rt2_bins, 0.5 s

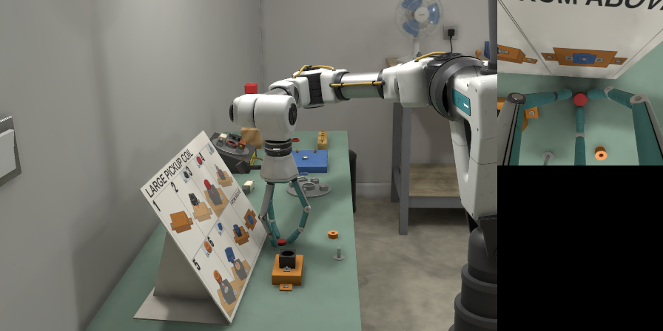R 443 -101 14, 0 0 -100, -57 -82 0, 29, tips 0 -23 199, 18 10 198, -17 10 198. Camera 427 1146 583, 6 -95 -30, -100 -5 -5

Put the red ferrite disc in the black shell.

0 128 128 127 128 128 128 214 128 130 129 127 127 129 128 128 129
